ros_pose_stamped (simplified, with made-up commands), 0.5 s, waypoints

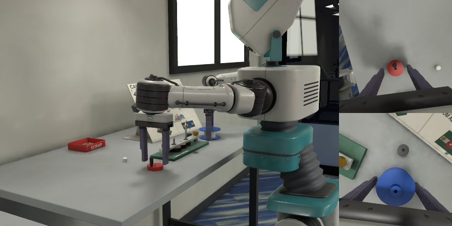R 468 -258 12, 0 0 -100, 42 -91 0, 124. L 383 277 35, 0 0 -100, 100 8 0, 76. Base. Camera -409 1271 394, 58 -80 -15, -81 -59 -2
right_pose: {position: {x: 0.4683, y: -0.2585, z: 0.0121}, orientation: {x: -0.976, y: -0.218, z: 0.000, w: 0.000}}
right_gripper: {position: 0.1238}
left_pose: {position: {x: 0.3825, y: 0.2767, z: 0.0348}, orientation: {x: 0.677, y: 0.736, z: 0.000, w: 0.003}}
left_gripper: {position: 0.0760}
base: {forward: 0.0000, left: 0.0000, turn_left: 0.000}

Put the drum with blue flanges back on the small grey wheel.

right_pose: {position: {x: 0.4683, y: -0.2585, z: 0.0124}, orientation: {x: -0.976, y: -0.218, z: 0.000, w: 0.001}}
right_gripper: {position: 0.0914}
